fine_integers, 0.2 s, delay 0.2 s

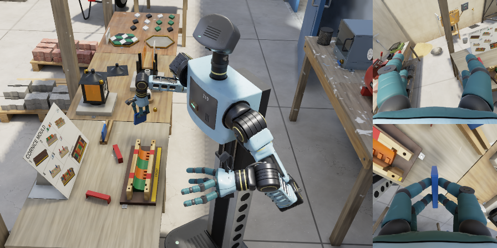R 170 -496 195, 2 -15 -99, 12 -98 15, 6, tips 19 -11 130, 19 11 131, -19 12 131, -19 -11 131. L 386 372 578, 82 -52 -23, -57 -75 -33, 112, tips 19 66 131, 19 -66 131, -19 -66 131, -19 66 131. Base. Camera 773 978 1368, -41 -67 -62, -87 50 3
16996,-49641,19511,29850,1856,222,632,1876,-1143,13041,1857,1110,13081,-1857,1150,13060,-1857,-1104,13067,38563,37175,57834,21272,-10374,18560,11170,1857,6610,13104,1857,-6615,13101,-1857,-6615,13101,-1857,6614,13101,0,0,0

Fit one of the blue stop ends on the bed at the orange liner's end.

17038,-50019,19329,29889,1857,208,0,1877,13,12555,1857,-666,12185,-1857,-595,12170,-1857,742,12131,38611,36646,57963,21285,-10408,18565,11170,1857,6612,13103,1857,-6616,13100,-1857,-6616,13100,-1857,6616,13100,-91,1639,-265
